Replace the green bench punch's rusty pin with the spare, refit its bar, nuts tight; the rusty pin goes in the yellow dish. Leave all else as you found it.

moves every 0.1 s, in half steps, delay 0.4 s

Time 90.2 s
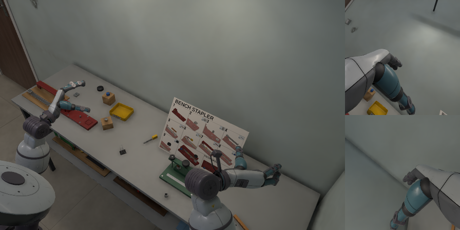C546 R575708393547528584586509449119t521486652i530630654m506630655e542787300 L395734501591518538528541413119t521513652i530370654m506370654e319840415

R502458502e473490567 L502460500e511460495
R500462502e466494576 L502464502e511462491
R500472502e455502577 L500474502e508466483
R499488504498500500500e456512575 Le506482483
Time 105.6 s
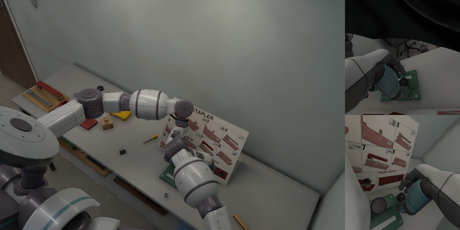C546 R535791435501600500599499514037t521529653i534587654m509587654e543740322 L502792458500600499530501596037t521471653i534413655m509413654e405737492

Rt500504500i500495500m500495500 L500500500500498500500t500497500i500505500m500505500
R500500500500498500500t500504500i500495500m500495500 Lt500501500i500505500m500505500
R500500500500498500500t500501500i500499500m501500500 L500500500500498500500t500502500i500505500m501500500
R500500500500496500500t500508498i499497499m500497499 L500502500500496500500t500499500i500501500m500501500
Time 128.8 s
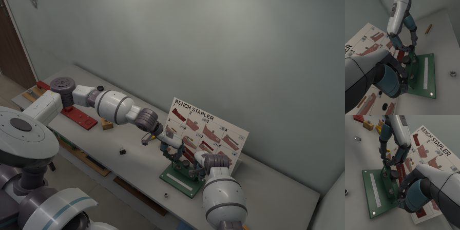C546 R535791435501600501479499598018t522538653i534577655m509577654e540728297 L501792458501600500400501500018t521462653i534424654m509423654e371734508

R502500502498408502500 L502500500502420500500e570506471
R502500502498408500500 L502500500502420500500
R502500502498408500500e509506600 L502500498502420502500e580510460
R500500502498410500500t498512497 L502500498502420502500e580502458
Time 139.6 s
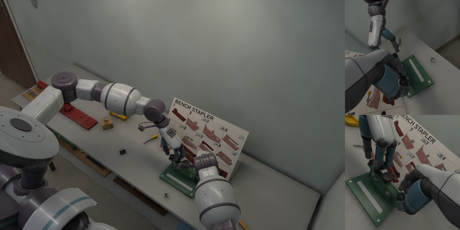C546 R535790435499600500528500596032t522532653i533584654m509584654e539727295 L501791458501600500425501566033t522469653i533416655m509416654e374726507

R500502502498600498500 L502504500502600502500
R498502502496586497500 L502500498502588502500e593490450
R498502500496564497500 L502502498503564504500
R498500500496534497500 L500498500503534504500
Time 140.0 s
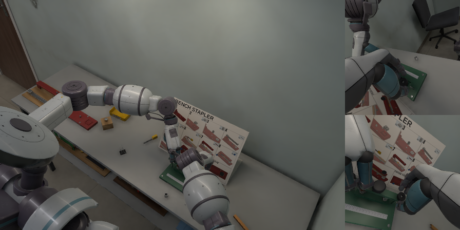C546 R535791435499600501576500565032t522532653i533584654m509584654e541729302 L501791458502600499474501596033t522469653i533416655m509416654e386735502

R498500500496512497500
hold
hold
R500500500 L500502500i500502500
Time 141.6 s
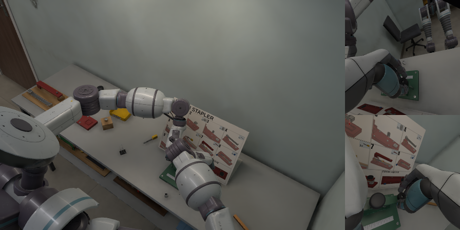C546 R535791435501600500594499534022t522536653i534578655m509579655e544732317 L501791458500600500509500600021t521464653i534424655m509423655e401735495

R500498500504418503500t500513497 L498500500498418498500m499507497
R502498500504424503500 L498500500499424496500i498508497
R502500500502428502500m500493497 L498500500499428496500e457446516
R502500500502432502500 L498500502500432498500
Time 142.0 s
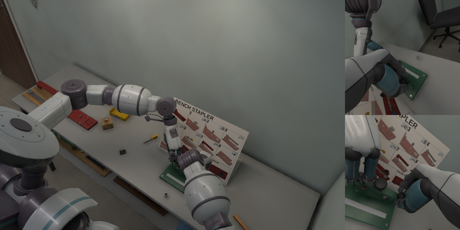C546 R535791435501600499558500581019t523538653i533578655m509577654e541729302 L501791458499600500451500587018t521462653i535425655m509423655e385733503

R500500500502434502500 L500500500500434498500e481456506
R502500500502436502500 L500500500500436498500
R500500502500436502500 L498500500500434498500
R500500502500432502500 L498500500500432500500
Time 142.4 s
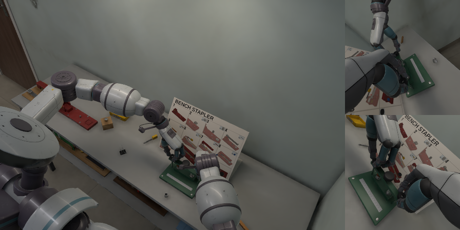C546 R535791435501600500509500600018t522538653i533577654m508576655e539728295 L501791458500600500414500551018t521462653i534425655m509423654e374725508

R502500502500428500500e513508550 L500500500500430500500
R502500500500422500500 L500500498502424500500
R500500502498416500500 L500500498502416498500
R500500502498410502500e516512591 L502500498502410498500e564508476
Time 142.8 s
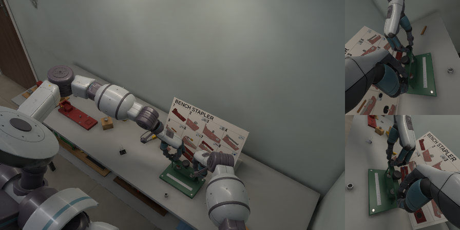C546 R535791435500600501465499594018t522538653i533577654m509576655e540728298 L501791458500600500400500507018t521462653i534425655m509423654e372718508

R502502502498408500500 L502502500502408500500
R502500502498410500500 L502500498502410502500e586502463
R500502502498410500500 L502500498502410502500
R500500502498410500500e503502599 L502500498504410503500e589512453
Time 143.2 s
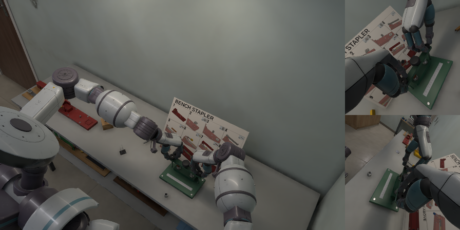C546 R535791435500600502421499561018t522538653i533577654m509576654e543731310 L501791458501600499411501454018t521462653i534425655m509423654e377719506

R500502502496410497500t499513496 L502502498504410503500e590508449
R502500502496420497500 L502500498502420502500e579476450
R500500502496436497500 L502500498502436502500e564452456
R500496502498460498500 L502496500502462502500t503487496e543442467
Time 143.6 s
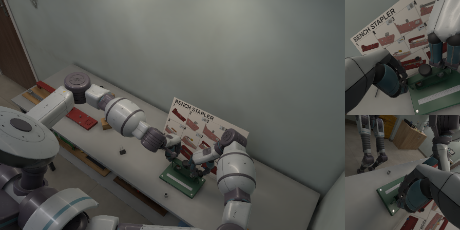C546 R535791435498600502400498503018t522538653i533577654m509576654e545733328 L501791458501600499455500410018t522463653i534425655m509423654e392721500

R500496500499482496500 L500496500502484502500e523456481
R502490500 L502490500
R500490500t499512497m500494498 L500490500500500502500
R502488500t499508498i500495499m500495499 L500486500500500502500
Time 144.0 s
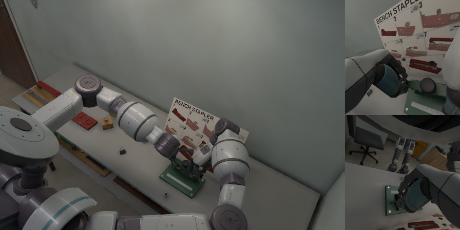C546 R535791435498600501411498454018t522538653i533577655m509576654e544733343 L502791458501600500505500400018t521463653i534425655m509423654e407718492

R502486500498500500500 L500484500
R500488500t499509498m500495498
L500496500
hold
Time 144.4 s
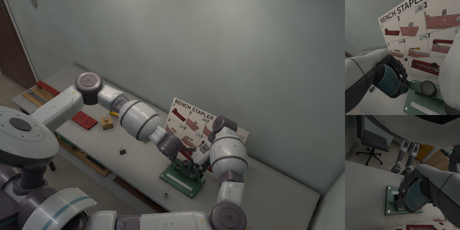C546 R535789435499600500413499450018t522538653i533577655m509577655e544732345 L502790458500600501508501400018t522463653i534425655m509424654e409713489

L500500500
hold
R505500493 L494498501
R517496476 L475496507
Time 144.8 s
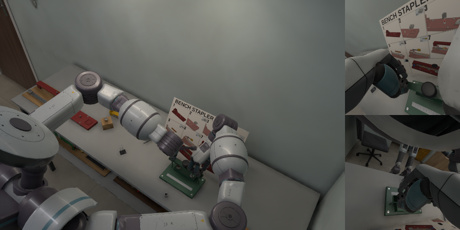C546 R535787435499600500413499450019t521537653i534576655m509577655e544731345 L502788458500600501508501400018t522463653i534425655m509424654e409712489

R534494454 L452494514t501486496m500504498e463474523
R549490432 L425494520e446446529
R557500421t501510498 L412504525e437458534
R555528423e500502437 L422538522e447496535
R542564441t502511497i498496498m500494497e498512453 L445576517e467536524
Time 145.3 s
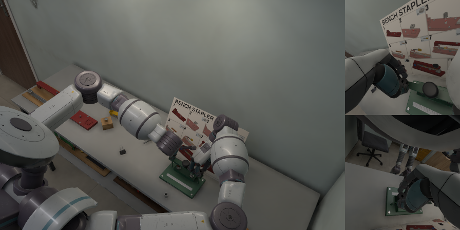C546 R537787434499600500413499450019t521537653i534576655m509577655e544731343 L500788459500600501508501400018t522463653i534425655m509424654e408711490

R526592471t501512496i498495498m500493497e497518479 L476596511e493550509
R510612489e496534499 L491608505e510560501
R502600500t500509497m500495498e497532508 L502590500e515552496
R500578500t500511497m500494498e497526508 L500568500e511540495
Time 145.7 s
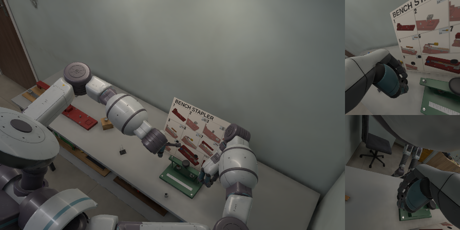C546 R547788419499600500413499450019t521538653i534576655m509577655e545732331 L484790462501600501508501400018t522462653i534425655m509423654e396706497

R498550498t501513497i499494498 L498542498
R498526500m500493497 L498524500
hold
Rt500509498i499495499m500495498
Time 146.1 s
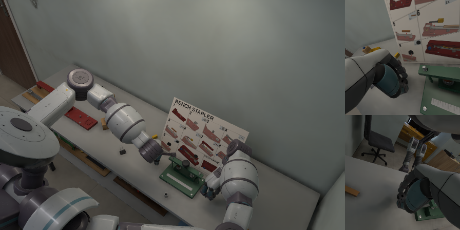C546 R550808415499600499413498450019t522538653i533577654m509577655e544737329 L481809464500600501508501400018t522462653i534425655m509423654e396716498

R500504500t500511497m500495498
Rt500512497i499494498m500494498
Lt501488497
Rt500505499i500497499m500497499 Lt500495499i499504499m500502500
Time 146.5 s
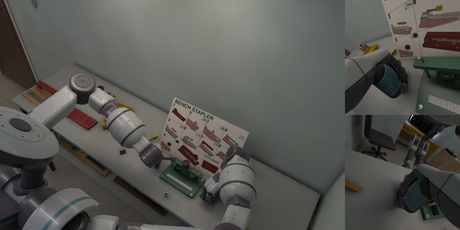C546 R550814415499600500413499450018t522538653i533577654m509576654e544739330 L481815464500600501508501400018t522462653i534425655m509423654e397720498

Rt500499500i500501500m499500500 Lt500501500i500499500m500499500
Rm500501500
Rt500499500i500501500 Lt500501500
Rt500498500i500501500m500501499 Lt500501500i500499500m500499500
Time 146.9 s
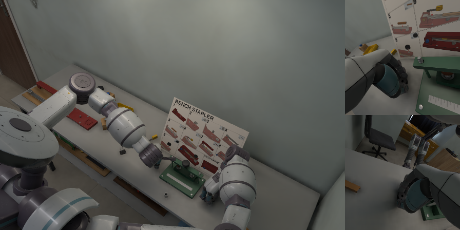C546 R550814415500600500413500450019t522538653i533577654m509577655e544739330 L481815464500600501508501400018t522462653i534425655m509423654e397720498

Rt500497500i500502500m500502499 Lt500503500i500498500m500498500
Rt500492500i499506500m500507499 Lt500507500i500493500m500494500
Rt499487501i499511500m500512500 Lt500511500i499488499m500490500
Rt499484501i500512500 Lt499512500i499487499m500493500
